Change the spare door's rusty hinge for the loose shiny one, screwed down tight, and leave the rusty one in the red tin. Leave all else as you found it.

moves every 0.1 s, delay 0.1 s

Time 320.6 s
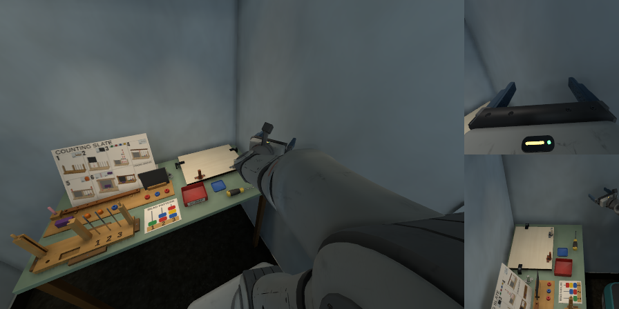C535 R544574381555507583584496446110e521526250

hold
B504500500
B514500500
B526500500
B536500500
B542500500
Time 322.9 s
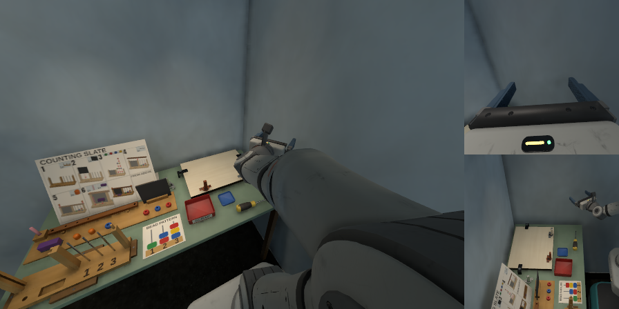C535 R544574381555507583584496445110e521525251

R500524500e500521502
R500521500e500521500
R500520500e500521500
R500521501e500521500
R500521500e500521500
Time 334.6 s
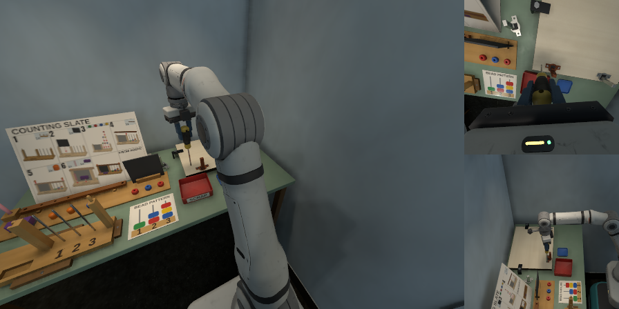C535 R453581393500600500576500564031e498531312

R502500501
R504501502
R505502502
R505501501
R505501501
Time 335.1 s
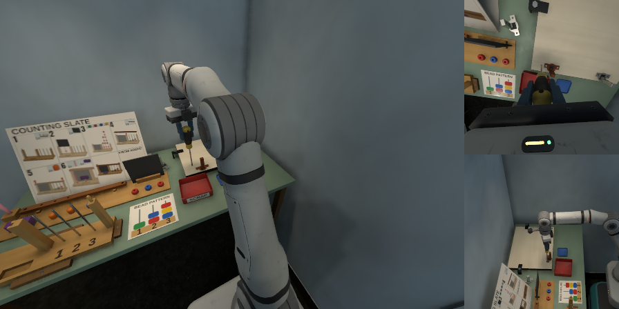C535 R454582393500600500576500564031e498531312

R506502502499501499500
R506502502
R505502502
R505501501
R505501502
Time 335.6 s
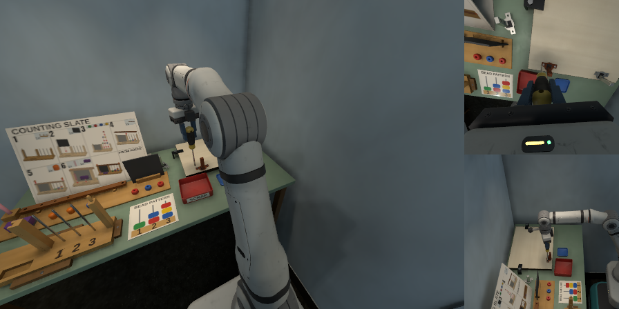C535 R457583394501600499577500564031e499531312

R504502502
R503502501
R502503500
R502504500
R501505500
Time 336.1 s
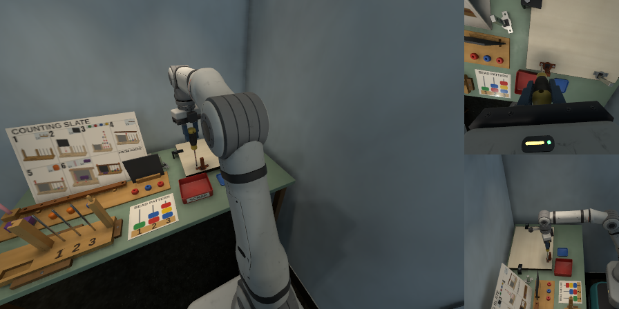C535 R459584395501600499577500564031e499531312

R500505500
R500505500
R500506500
R500500500
R499500501
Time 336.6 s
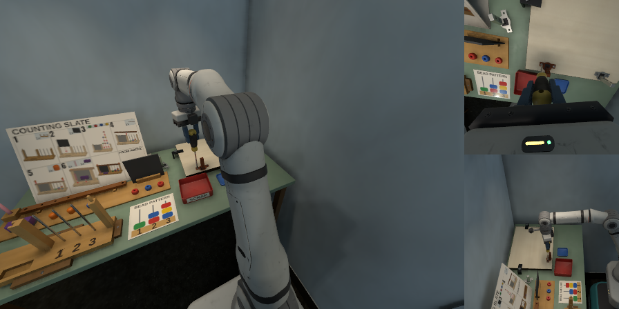C535 R459586395501600499577500564031e499531312

hold
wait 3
R500503501
R500505501500496500500
R500505501500477500500
R500506501500455500500
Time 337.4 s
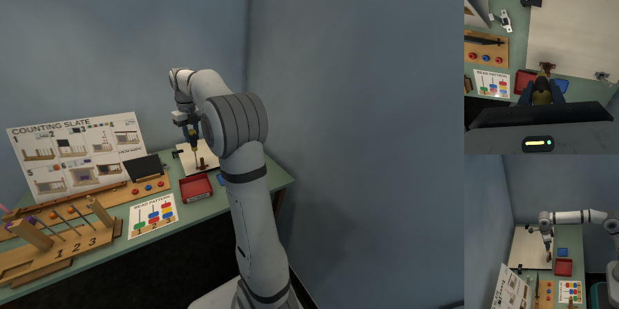C535 R459586395501600499576500565031e499531313

R500506501500443501500
R500506501500441501500
R500505502500441501500
R499505501500441500500
R499505502500440500500
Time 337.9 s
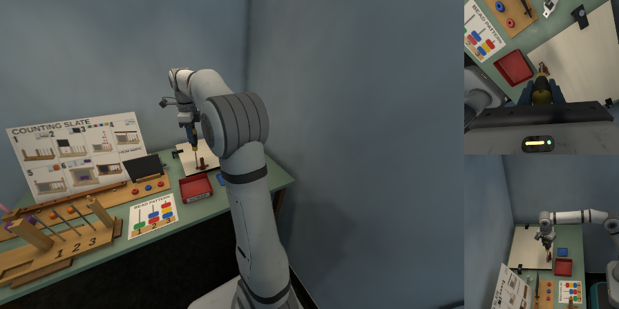C535 R459586395501600500481500598031e499531312

R499505501500440501500
R500504501500441501500
R499504501500441501500
R499504501500440501500
R499504501500440501500
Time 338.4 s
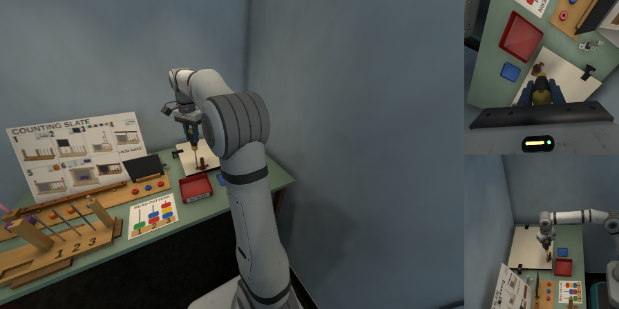C535 R459586395501600501409500540031e500531311

R499504501500441501500
R499504501500441501500
R499504500500441501500
R499504500500441501500
R499504500500441501500
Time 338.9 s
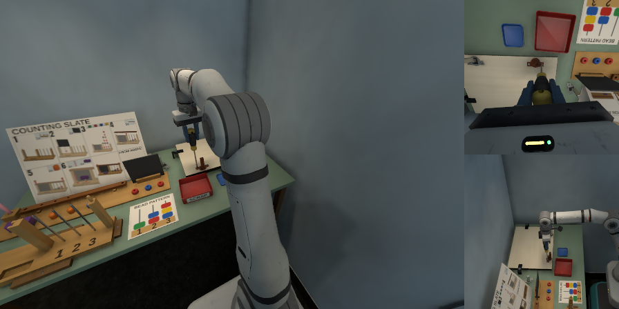C535 R458586395499600501421500439031e500531312

R499504500500441501500
R499504500500441501500
R499504500500440501500
R499504500500440501500
R500504500500445501500
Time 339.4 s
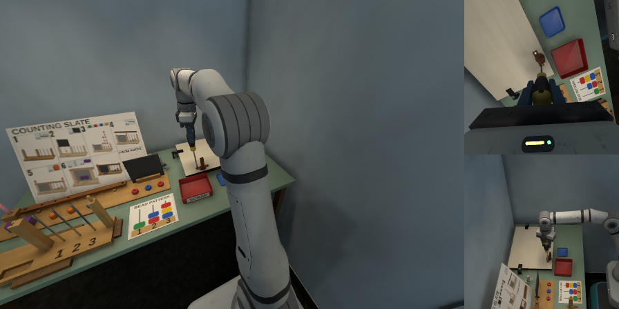C535 R458586395499600499526500404031e500531312

R500504500500465501500
R500504501500486501500
R499504501500497500500
hold
hold
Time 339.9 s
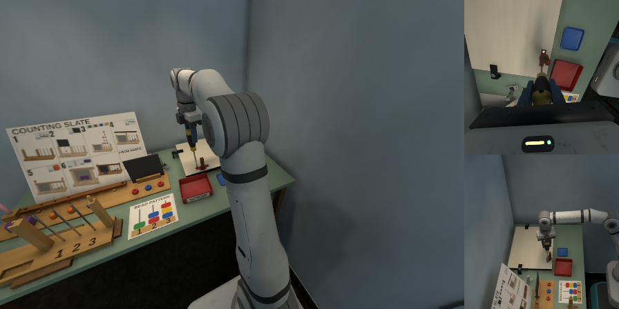C535 R458586395499600499564499423031e500531312

R500499500
R500495500500504501500
R500494501500524500500
R500495501500545500500
R500499501500556500500
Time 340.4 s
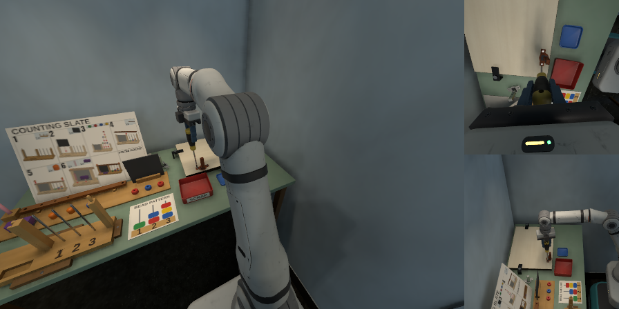C535 R458584395499600499544500410031e500531312

R500499500500558500500
R500499500500559499500
R500500500500559499500
R500500500500559499500
R501499500500558500500
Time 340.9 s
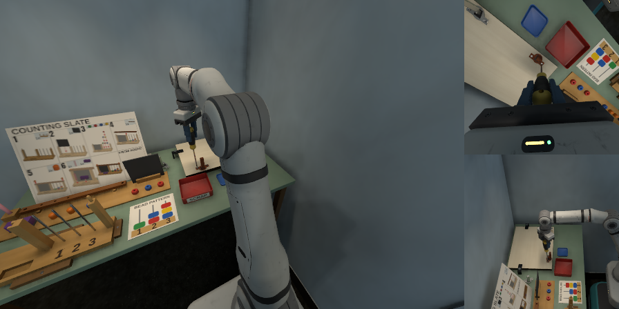C535 R458584395499600501452500412031e500531311

R501499500500558500500
R501500500500559500500
R500500500500559500500
R500500500500559500500
R501499500500559499500
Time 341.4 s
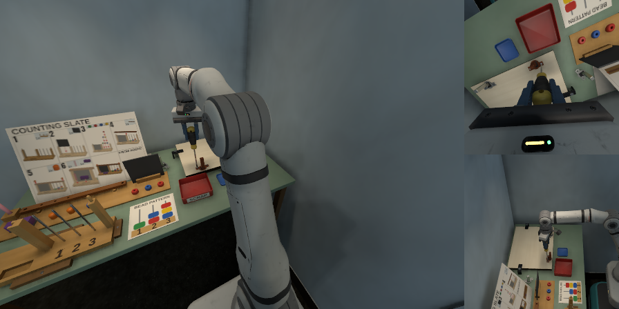C535 R459585395500600502401500510031e500531311

R501499500500559499500
R500500499500558500500
R500500499500558500500
R500499499500559500500
R500499500500559499500
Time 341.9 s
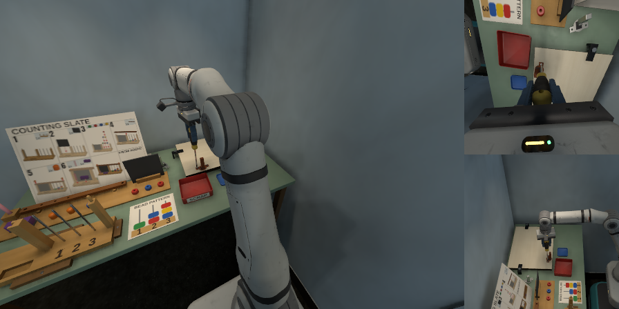C535 R459584395501600501451500587031e500531312

R501500499500559499500
R500500499500559500500
R500500499500559500500
R500501500500555499500
R500506500500535499500
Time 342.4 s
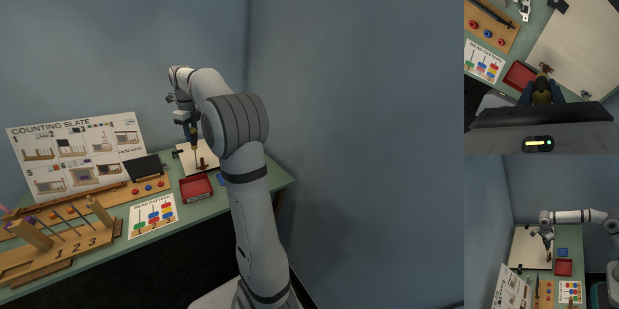C535 R459584395501600499562500578031e499531312

R500508500
R500506499500502500500
hold
R500504500500500500500
hold
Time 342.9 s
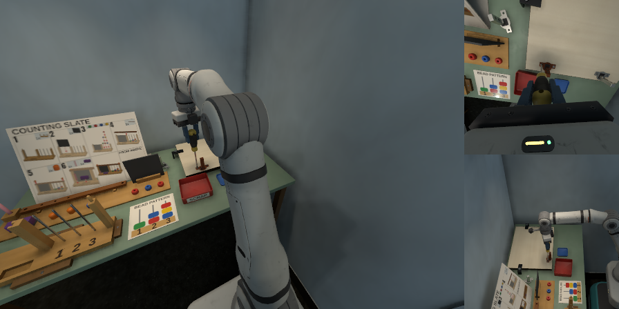C535 R459586395501600499577500564031e499531312

R500504501500496500500
R500504501500476500500
R500504501500454500500
R500504501500443500500
R500504502500440500500
